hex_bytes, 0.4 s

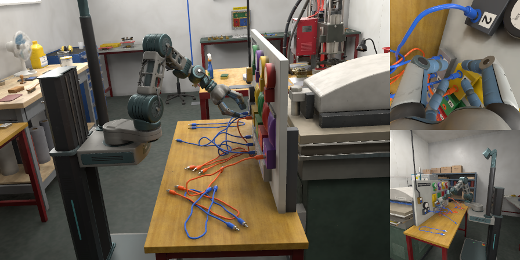R 169 539 1615, 72 68 -17, 56 -71 -43, 46, tips 0 -33 157, 32 0 158, 0 32 158, -33 0 158. Base. Camera 1522, -3 36 93, 100 7 0

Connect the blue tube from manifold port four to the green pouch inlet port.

9F3537572C2D9D04B7AE28008008008148007FE8008068007EE800802800800800
